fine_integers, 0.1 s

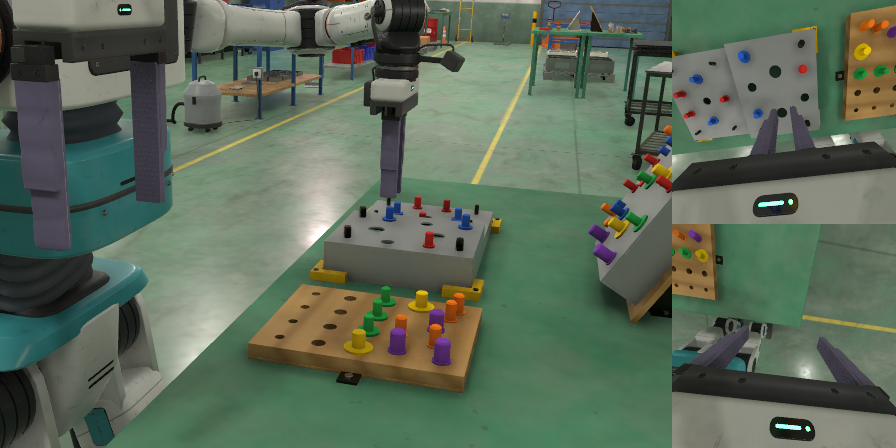R 289 -309 244, 0 0 -100, 0 -100 0, 128. L 395 299 130, 0 0 -100, 0 -100 0, 23. Base. Camera 618 -824 413, -25 92 -29, 96 27 3
28875,-30903,24424,31409,-7,-1,12800,39513,29882,12961,-31402,-3,-11,2293,0,0,0

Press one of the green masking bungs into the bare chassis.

28881,-30874,24437,31418,-8,5,12800,40476,25173,12756,-31432,3,-3,2293,-3,6,4
